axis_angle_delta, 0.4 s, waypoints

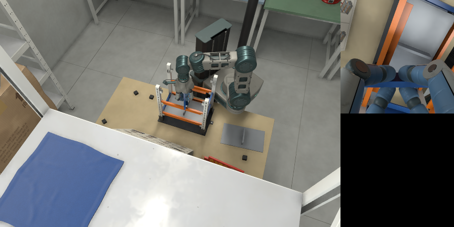R -22 -336 280, 2 2 -100, -12 99 2, 14, tips 0 -16 157, 16 0 157, 0 17 157, -17 0 157. Base. Camera 628 -901 1481, -43 31 -85, 63 78 -4

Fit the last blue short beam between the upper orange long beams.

position: -10.5 0.0 -2.3; rotation: 0.01 0.03 -1.00 21.0; gripper: 0.0; thumb: 0.0 1.2 -0.6; index: -1.9 0.0 -1.1; middle: 0.0 -1.9 -1.1; ring: 2.0 0.0 -1.1
base: 0.0 0.0 0.0
